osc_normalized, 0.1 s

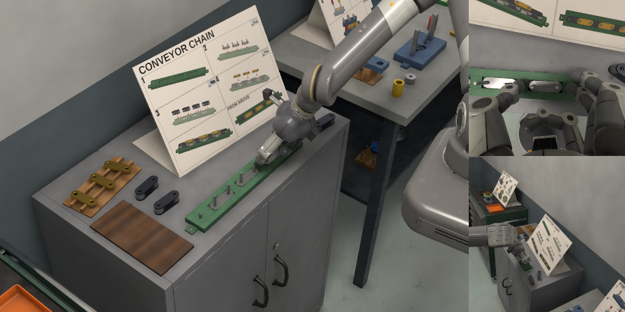R 549 -42 45, 41 -5 -91, -11 -99 0, 81, tips 0 -56 175, 30 51 178, 0 49 179, -30 -25 119. Base. Camera -53 1139 1210, 39 -63 -67, -85 -52 0

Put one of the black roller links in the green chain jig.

[0.001, -0.003, -0.001, 0.000, 0.000, 0.000, -0.19, 0.000, 0.044, 0.004, 0.000, 0.000, 0.000, 0.000, -0.017, -0.005, 0.000, 0.000, 0.000, 0.000, 0.000, 0.000]
